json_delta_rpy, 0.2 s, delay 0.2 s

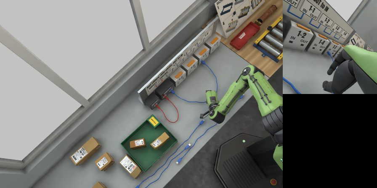R 128 -516 89, -15 -33 -93, -42 -84 36, 9, tips 16 29 123, 16 62 124, 6 44 74, -10 41 65. Base. Camera 542 -163 1621, -4 -36 -93, -87 48 -15

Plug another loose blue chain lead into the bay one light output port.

{"arm": {"position": {"x": -27.7, "y": 19.4, "z": -1.2}, "rotation": {"roll": 4.7, "pitch": 5.2, "yaw": 3.5}, "grip": 0.15}}
